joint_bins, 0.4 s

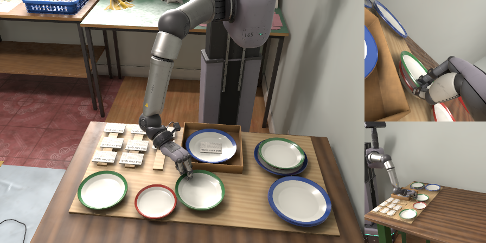R joints 105 34 -11 78 -78 60 27, 555 -317 43, 42 25 -87, 76 44 48, 0, tips 13 28 104, 19 40 105, 5 41 103, -8 36 47. Torso joints 742. Base. Camera 1228 -450 796, -77 13 -62, 16 99 1

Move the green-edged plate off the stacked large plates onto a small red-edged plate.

129 127 127 129 128 125 128 49 128 122 129 129 139 127 128 136 129 128 127 131 128 128 128 128
